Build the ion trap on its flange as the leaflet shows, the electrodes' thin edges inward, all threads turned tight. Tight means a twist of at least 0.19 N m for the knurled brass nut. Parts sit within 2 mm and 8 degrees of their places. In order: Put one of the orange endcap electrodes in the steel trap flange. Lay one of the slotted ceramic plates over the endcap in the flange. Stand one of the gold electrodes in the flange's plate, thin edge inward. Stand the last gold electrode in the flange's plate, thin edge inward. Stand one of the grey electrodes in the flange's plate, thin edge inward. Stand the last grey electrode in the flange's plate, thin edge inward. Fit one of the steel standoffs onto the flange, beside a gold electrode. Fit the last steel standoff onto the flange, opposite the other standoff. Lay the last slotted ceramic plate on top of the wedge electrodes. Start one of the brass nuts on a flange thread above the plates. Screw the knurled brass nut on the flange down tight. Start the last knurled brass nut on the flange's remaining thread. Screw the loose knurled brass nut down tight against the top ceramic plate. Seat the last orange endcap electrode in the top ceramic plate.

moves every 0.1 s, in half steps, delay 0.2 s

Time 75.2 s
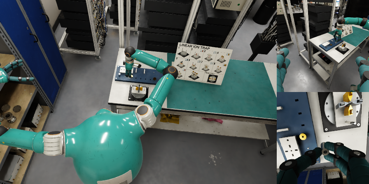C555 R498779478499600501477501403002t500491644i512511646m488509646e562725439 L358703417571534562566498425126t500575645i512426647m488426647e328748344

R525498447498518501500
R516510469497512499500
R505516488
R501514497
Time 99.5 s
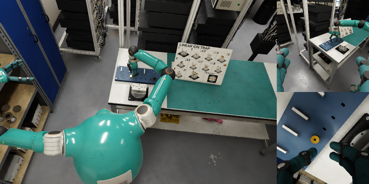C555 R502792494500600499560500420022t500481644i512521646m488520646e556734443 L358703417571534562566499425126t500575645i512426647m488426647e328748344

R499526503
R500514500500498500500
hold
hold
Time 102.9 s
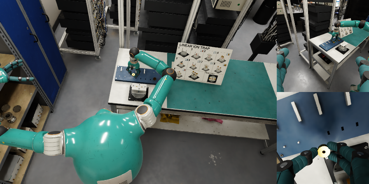C555 R505793491500600500595501469016t500483645i512516646m488516647e560733441 L358703417571534562566499425126t500575645i512426647m488426647e328748344

R518482473499464498500
R519482472497464499500
R519482470498462501500
R519482472500462500500
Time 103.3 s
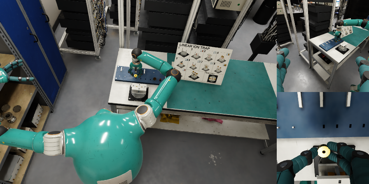C555 R509789485500600501600500497016t500483645i512516646m488516647e566730437 L358703417571534562566499425126t500575645i512426647m488426647e328748344

R519484472500464500500
R519486470500464500500
R519486470500462500500
R519486472498462501500
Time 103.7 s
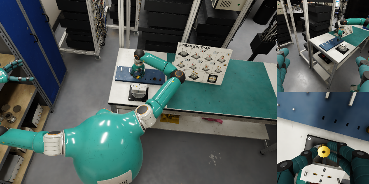C555 R513785479500600501597500525016t500483645i512516646m488516647e571727432 L358703417571534562566499425126t500575645i512426647m488426647e328748344

R521486471498464501500
R520488469499464498500
R520490469499464498500
R520490469500464500500
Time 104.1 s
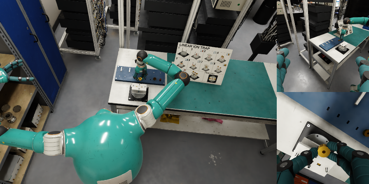C555 R517782472500600500586500552016t500483645i512516646m488516647e577724427 L358703417571534562566499425126t500575645i512426647m488426647e328748344

R520490469500462500500
R520492469500462500500
R520496469498464501500
R519498468498464501500
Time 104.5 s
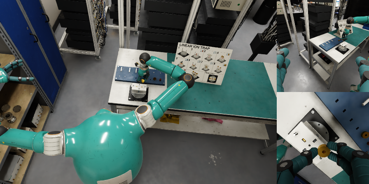C555 R522780465501600501568499574016t500483645i512516646m488516647e581721421 L358703417571534562566499425126t500575645i512426647m488426647e328748344

R516506474500470500500
R509514487500480500500
R504516495500490500500
hold
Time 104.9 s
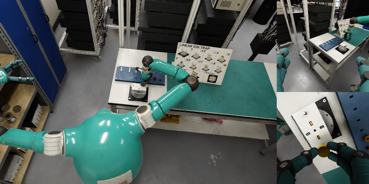C555 R526780459500600501546499589016t500483645i512516646m488516647e585718415 L358703417571534562566499425126t500575645i512426647m488426647e328748344

hold
hold
R500502500
R500504500
R500506500
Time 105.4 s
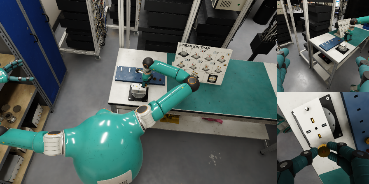C555 R526782458500600501542499591016t500483645i512516646m488516647e586718414 L358703417571534562566499425126t500575645i512426647m488426647e328748344

R500506500
R500506500
R500508500
R498510501
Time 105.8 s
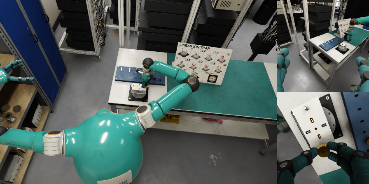C555 R526783458500600501542499591016t500483645i512516646m488516647e586718414 L358703417571534562566499425126t500575645i512426647m488426647e328748344

R498510501
R500506500
R500504500
hold
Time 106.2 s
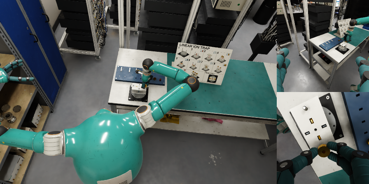C555 R526785459500600501542499591016t500483645i512516646m488516647e586719414 L358703417571534562566499425126t500575645i512426647m488426647e328748344

R500500500
hold
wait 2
R500500500500508500500
R498500501500548500500
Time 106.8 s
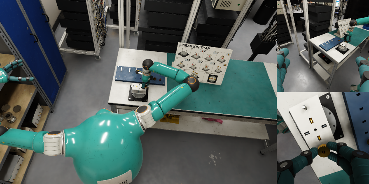C555 R526785459500600501542499591016t500483645i512516646m488516647e586719414 L358703417571534562566499425126t500575645i512426647m488426647e328748344

R498500501500588500500e498492501
R498500501500606500500
R498500501500610500500
R498500501500610500500
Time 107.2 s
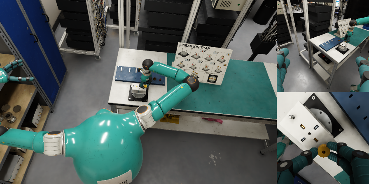C555 R526785459500600501577499564016t500483645i512516646m488516647e586718415 L358703417571534562566499425126t500575645i512426647m488426647e328748344

R499500503500610500500
R499500503503610501500
R499500503502610499500
R501500502500612500500
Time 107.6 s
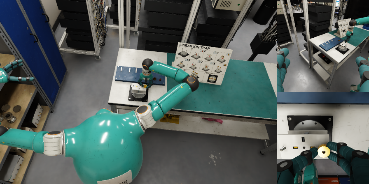C555 R526785459500600500599500486016t500483645i512516646m488516647e585718415 L358703417571534562566499425126t500575645i512426647m488426647e328748344

R501500502501612502500
R501500502503610501500
R501500502500610500500
R501500502500610500500
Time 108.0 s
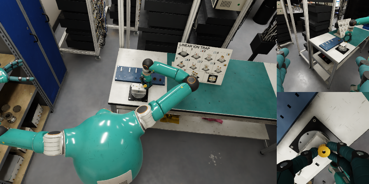C555 R526785459500600501557501418016t500483645i512516646m488516647e585718415 L358703417571534562566499425126t500575645i512426647m488426647e328748344

R501500502500610500500e496492502
R500500500500610500500
R500498500502612499500
R502498499502610499500
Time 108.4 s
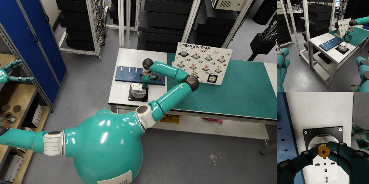C555 R526785459500600501477501403016t500483645i512516646m488516647e585718415 L358703417571534562566498425126t500575645i512426647m488426647e328748344

R502500499501610502500
R500500500501610502500
R500498500500612500500
R500500500500612500500
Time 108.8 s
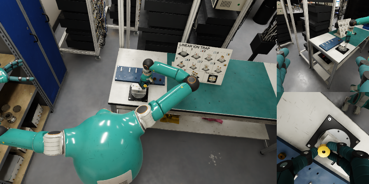C555 R527785459500600501413500451016t500483645i512516646m488516647e586717414 L358703417571534562566499425126t500575645i512426647m488426647e328748344

R500500500500602500500
R500498500500564500500
R500498500500524500500
hold
